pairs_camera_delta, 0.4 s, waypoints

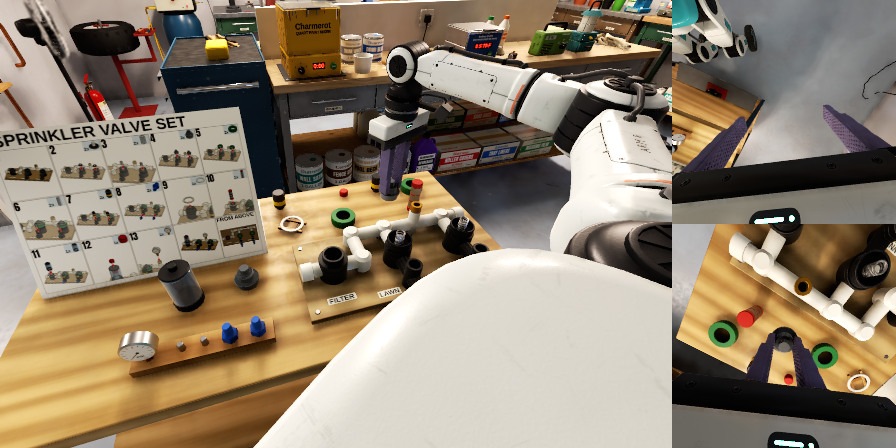R 126 -91 700, 0 74 68, -77 43 -47, 30. L -494 275 -81, 0 74 67, -64 51 -57, 128. Base. Head -50 42. Camera 489, 0 -74 -67

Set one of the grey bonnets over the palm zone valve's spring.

R: position x=+53 y=-13 z=-76 rotation rx=-0.3 ry=+0.1 rz=-0.1 grip=-10 | L: position x=+0 y=+0 z=+0 | base forward=+0 left=+0 turn_left=+0.0 | head pan=+0.1 tilt=+0.0
